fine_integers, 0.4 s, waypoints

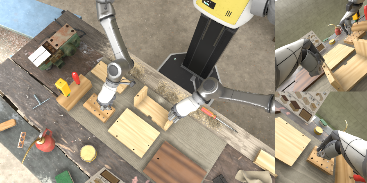R 743 -166 918, 1 0 -100, 100 4 1, 0, tips 17 43 135, 26 57 136, 7 58 135, -11 44 68. L 617 111 976, 29 -18 -94, -91 25 -33, 0, tips 23 -48 87, 19 -52 135, 6 -47 80, -11 -43 72. Base. Camera 999 182 2055, -33 -23 -92, -61 79 2
74302,-16558,91815,21706,22580,151,0,1722,4296,13492,2565,5741,13589,691,5784,13539,-1074,4360,6826,61749,11070,97591,-17873,23772,-4887,0,2251,-4779,8673,1900,-5173,13457,647,-4717,8049,-1065,-4317,7185,0,0,0

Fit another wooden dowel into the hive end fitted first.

66449,-11236,95815,20848,23458,43,0,1769,4568,13484,2581,5487,13580,686,5679,13486,-1076,4361,6873,61749,11070,97591,-17767,23862,-4912,0,2266,-4786,8681,1860,-5241,13442,620,-4738,7990,-1068,-4290,7240,6,79,-5
